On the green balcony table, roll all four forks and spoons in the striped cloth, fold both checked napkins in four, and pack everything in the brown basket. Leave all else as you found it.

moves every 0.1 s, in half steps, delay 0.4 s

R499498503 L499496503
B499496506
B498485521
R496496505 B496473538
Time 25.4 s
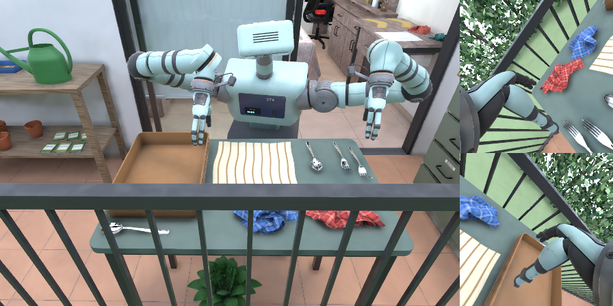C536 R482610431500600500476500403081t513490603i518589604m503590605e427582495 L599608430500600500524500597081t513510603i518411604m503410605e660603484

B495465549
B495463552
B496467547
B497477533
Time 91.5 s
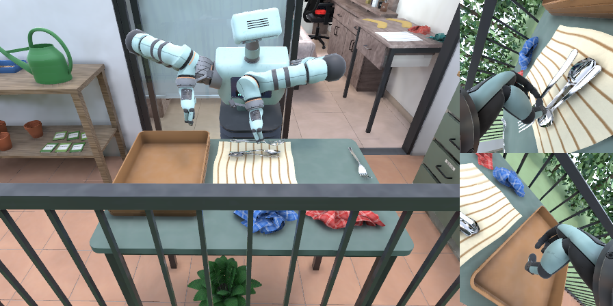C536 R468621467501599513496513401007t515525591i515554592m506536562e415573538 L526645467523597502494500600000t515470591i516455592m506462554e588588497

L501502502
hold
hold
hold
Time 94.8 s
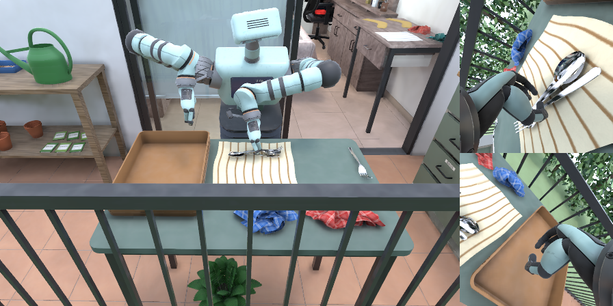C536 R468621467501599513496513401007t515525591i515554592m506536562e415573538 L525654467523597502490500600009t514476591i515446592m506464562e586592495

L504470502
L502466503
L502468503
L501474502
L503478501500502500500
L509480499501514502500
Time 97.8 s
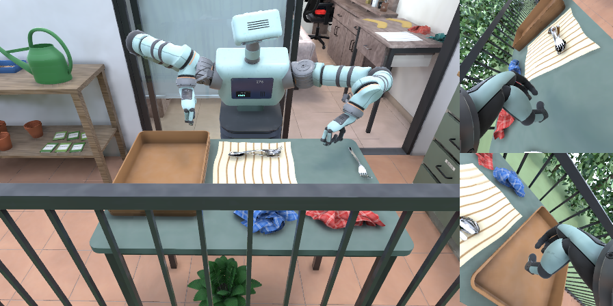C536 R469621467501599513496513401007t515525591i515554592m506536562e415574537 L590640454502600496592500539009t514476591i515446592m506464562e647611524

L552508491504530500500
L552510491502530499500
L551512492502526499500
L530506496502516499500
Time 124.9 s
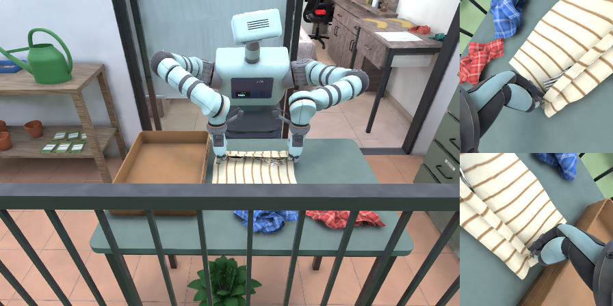C536 R493652457502585553497553415000t511540601i518544604m502547604e443584508 L553652454501585553503447585000t513462603i518452606m503458603e612602498

hold
hold
hold
hold
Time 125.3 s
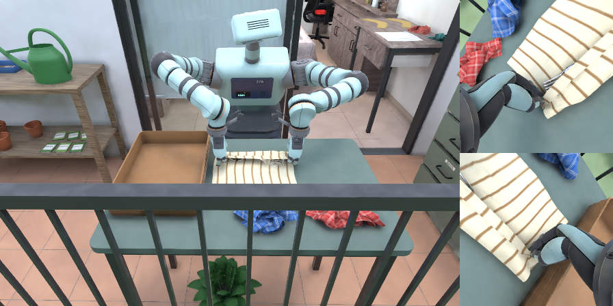C536 R493653457502585552497553415000t511540601i518544604m502547604e443585507 L553653454502585553503447585000t513461602i518452606m503458603e612603497

hold
Lt503476486
hold
hold
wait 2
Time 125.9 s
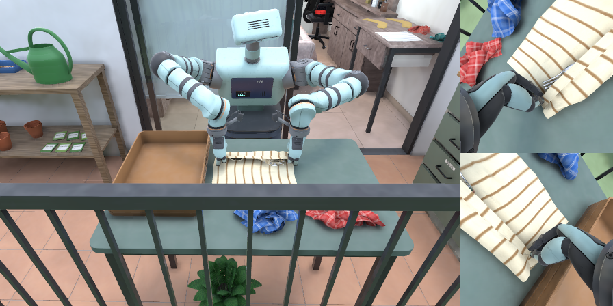C536 R493653457502585552497553415000t511540601i518544604m502547604e443585507 L553653454502585553503447585000t514461602i518452606m503458603e612603497

hold
hold
hold
hold
hold
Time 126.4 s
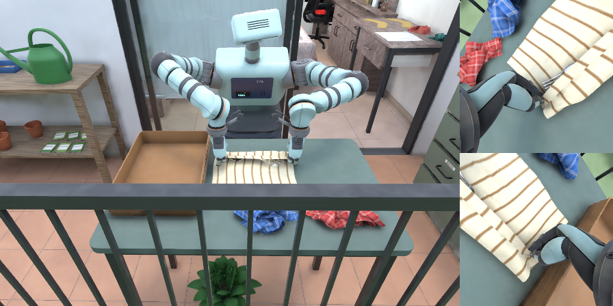C536 R493653457502585552497553415000t511540601i518544604m502547604e443585507 L553653454502585553503447585000t514461602i518452606m503458603e612603497

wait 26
R498500501t505520489i498483491m502491496 L503498501497500499500t503478488i498521490m501505498
R498498501498502501500t503510496i499491496m502495498 Lt501488494i499514494m501500500
R497496499t502493502i499503500m501503500 L503496501497500499500t499506501i499501499m501492502
R497496499497500502500t501489503i499505501m500502501 L502496499495502499500t498509502i499500499m500494502
R497496499t502482503i499511501m500508501 L502496499t498516502i499494499m500488502
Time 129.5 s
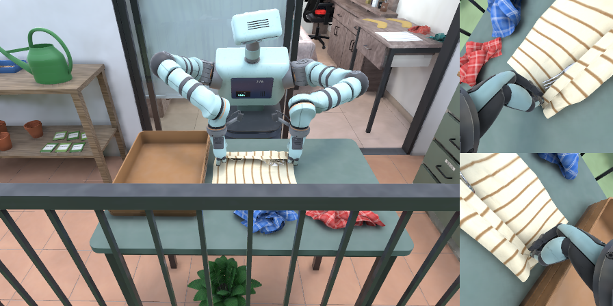C536 R493653457502585552497553415000t511540601i518544604m502547604e443585507 L553653454502585553503447585000t514461602i518452606m503458603e612603497

R500494500498500501500t501489502i500505501m500503501 L500494500497500499500t499511502i500496500m500495501
R500494500496500500500t500491500i500507500m500506500 L500492500496500500500t500509500i500492500m500493500
R500492500t500499500i500501500m500501500 L500492500496500500500t500502500i500497500m500498500
R500490500496500500500t500497500i500504500m500505500 L499492498496500500500t500504500i500495500m500495500
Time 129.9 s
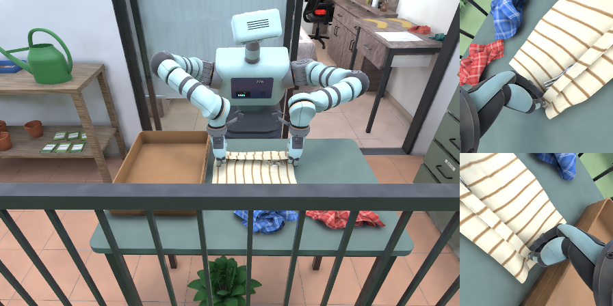C536 R493653456502586551496551414003t512533604i518548605m503549605e443585507 L553653453503586550504449586002t513467604i518452605m504452605e613603498

R501490497494500501500i500503500 L501490497493500500500
R499488494491500501500 L500486496490500499500
R499484494486500499500 L499484494487500501500
R499480491484500500500 L498480489485500502500
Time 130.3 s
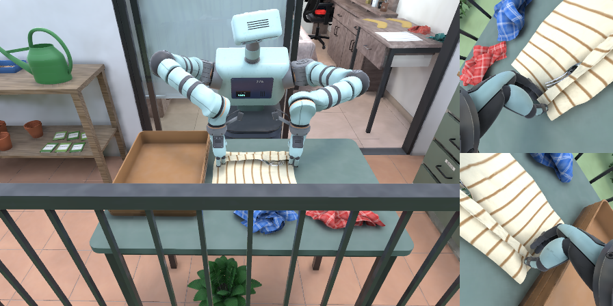C536 R493652455502587549496549413019t513523605i518555606m503554606e443584508 L553652453502588548504452587018t513476604i518445605m504445605e613603498

R499478487485500502500 L499476487485500502500
R499474482485500502500 L499474482484500500500
R498474480486500499500 L499476482486500499500
R498484489 L498484489
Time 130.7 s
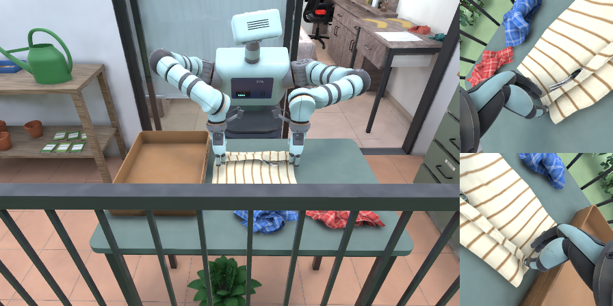C536 R493649453502592540496540408024t513522605i518558606m503558606e441582509 L553649450502592539504461592024t512479605i518442605m504442605e614601499

L499492498
R501496502498500501500
hold
L501496502498500501500
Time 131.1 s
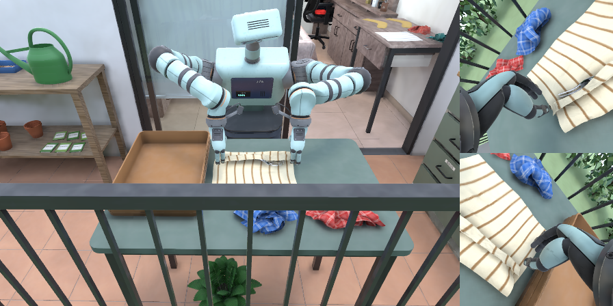C536 R493645449502595532495532405024t513522605i518558606m503558606e441581510 L553645446502595531504469595024t512479605i518442605m504442605e614600499

hold
hold
R496500477491500501500t500501500i500499500m500499500 L493500476491500501500t500499500i500501500m500501500
R494502453482500501500t500502500 L487502450482500501500t500498500i500502500m500502500
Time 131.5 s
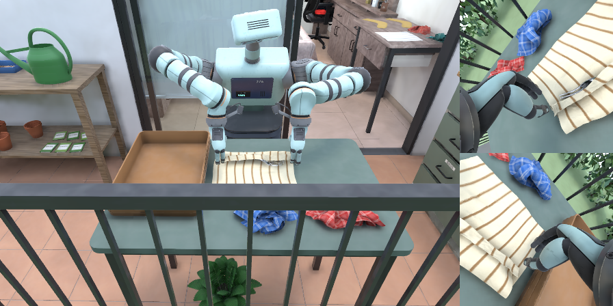C536 R493645448501595531495531405024t513522605i518558606m503558606e441580510 L553645446502595530504470595024t512479605i518442605m504442605e614600499

R493506448479498500500i500498500m500498500 L489506444479500500500t501495499i500501500m500501500
R492506454477498500500t500502500i500497500m500497500 L490506450479500500500t501489497i500505499m500503499
R493506465477500500500t500505499i500496499m500498499 L490506459478500501500t500499500i500501500m500501500
R496508472479500500500t500501500i500498500m500498500 L493506467479500503500t501491498i500506499m500504499
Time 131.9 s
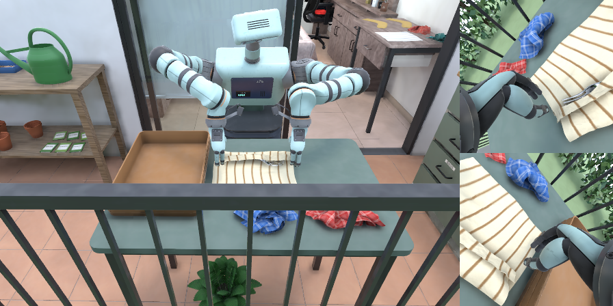C536 R492645443501597525495525403023t513522605i518557606m503557606e442582509 L551645440501597524504476597023t512478605i518443605m504443605e612602497

R499508478484500500500m500499500 L495508475485500502500t500504502i500500501m500501501
R498510480489500502500 L498512480489500502500t500496499i500503499m500502499
R498512485494500501500 L497514483491500501500t499505501i500498500m500499500
R500514488493500500500 L497512488493500500500i500498500
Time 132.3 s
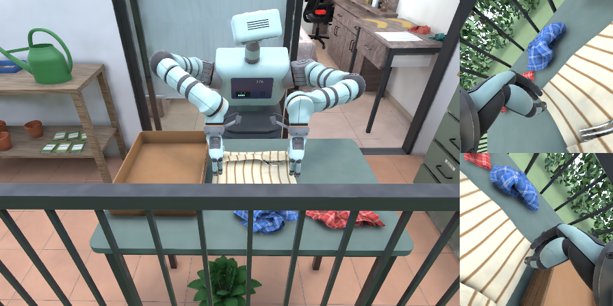C536 R491648433500600509496509400016t513526604i518554605m503555605e442585508 L549647429500600509504491599014t513472603i518446605m504445605e609605496

R499514491493500500500 L498512492494500501500i500498501m500499501
R498514497496500500500 L498514497494500501500
R498508501497500499500 L500508500
hold
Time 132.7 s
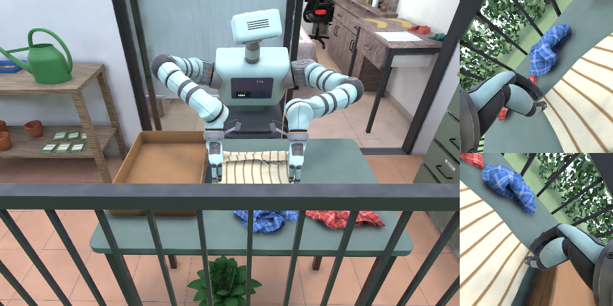C536 R491651429500600503496503400017t513525605i518554606m503554605e443587506 L549651425500600503505497600014t513473604i518447604m504446605e608608495

hold
hold
hold
R501504502 L501504502
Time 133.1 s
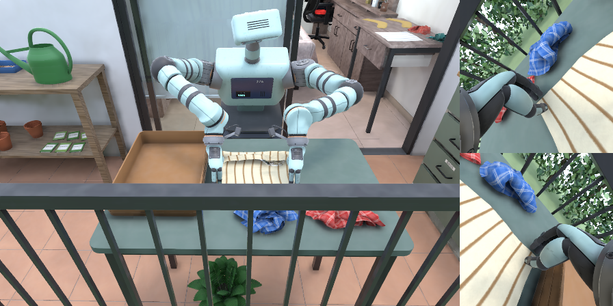C536 R490653428500600500496500400017t513525605i518554606m503554605e443588506 L549653424500600500505500600016t512475604i518446605m504446605e608610495

R501510502 L501512502
R501512502498500501500 L501512502
R500510504 L499508503
R500504504 L500506504
R499502503
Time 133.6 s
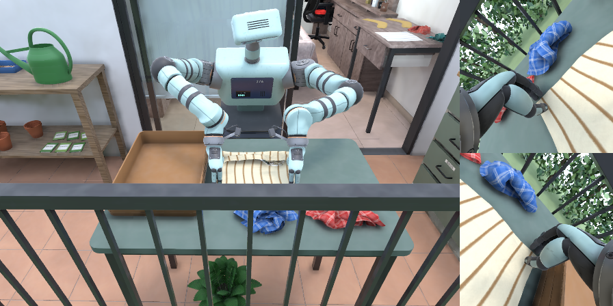C536 R490655428500600500496500400017t513525605i518554606m503554605e443589505 L549655424500600500505500600016t512475604i518446605m504446605e608611495

L501502502
hold
hold
Rt500501500i500498500 Lt500499500i500501500m500501500
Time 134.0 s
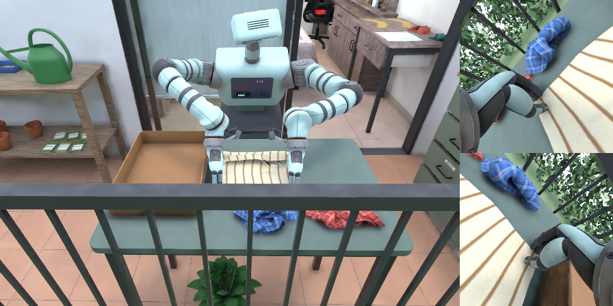C536 R491656428500600500496500400017t513525605i518554606m503554605e443590505 L549656424500600500505500600016t512475604i518446605m504446605e609612495

Rm500498500 Lt501493498i500504499m500502499
Rt500502500 Lt502485495i499509497m500505498
Rm500498500 Lt502480493i499513496m500506498
Rt500503500i500498500m500498500 L499500503t502482493i499512496m500506498
Rt500508498i500494498m500497499 Lt502483492i500512495m500506498
Rt501515495i500489496m500495498 Lt499511504i501495502m500497502
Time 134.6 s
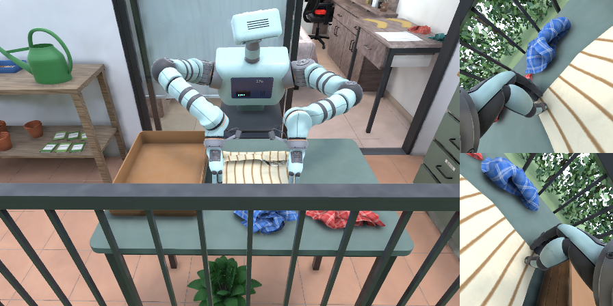C536 R491656428500600500496500400015t513525605i518552606m503553605e443590505 L549656424500600500505500600007t513469603i518450604m504448604e608612495

Rt501515495m500495498 Li500494503m500495503
Ri499493498 Lt500510504i499496502m500497502
Rt502513494i499491496m500496498 Lt500500501i500498501
Rt502512495m500497499 Lt501492498i500503499m500501500
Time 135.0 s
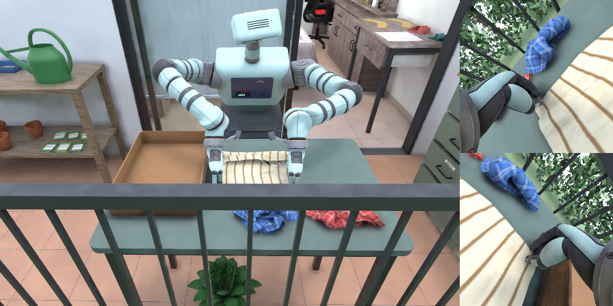C536 R491656428500600500496500400008t513529604i518549605m503550605e443590505 L549657424500600500505500600000t513459600i518454603m504454602e608612495

Rt500492503i501505502m500503502 Lt501489496i500506497m500503499
Rt501493504i501504503m500503503 Lt501489496i499507497m500504499
Rt501497502i500501501m500502502 Lt502486493i499510495m500505498
Rt502508497i499495498m500498499 Lt503485493i499510496
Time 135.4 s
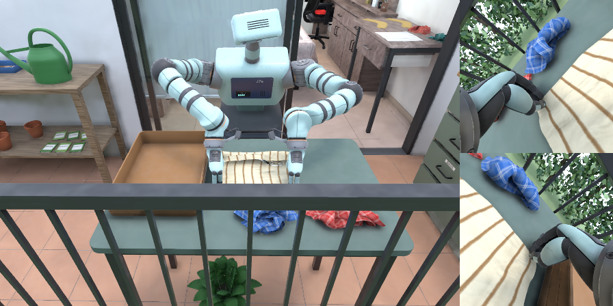C536 R490657428500600500496500400000t512538601i517544603m503545603e443590505 L549656424500600500505500600003t513468603i518452605m504451604e609612495

Rt502511496i499492497m500495499
Rt500499502i500499501m500498501 Lt501508504i501497502m500498502
Rt500498502i501498501m500497501 Lt501505504i501500502m500501503
Rt500501502i501497501m500496501 Lt501503503i500501502m500502502
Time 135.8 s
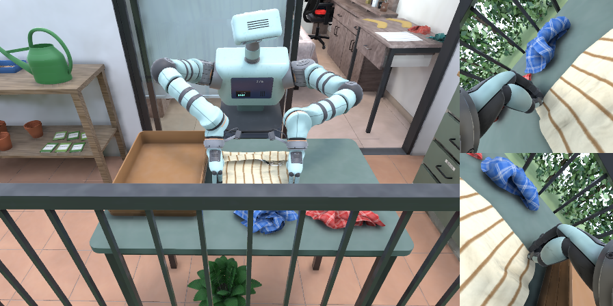C536 R490657428500600500496500400000t513536603i517545604m503547605e443590505 L549657424500600500505500600000t512460601i517455603m504455603e609612495

Rt501504500i500495499m500495500 Lt500498502i500503501m500503501
Rt501505500i500494499m500494500 Lt500496500i500506499m500505500
Rt501507497i499494498m500497498 Li500507498m500505500
Rt503522492i498485494m501492496 Lt501491497i499509497m500503499
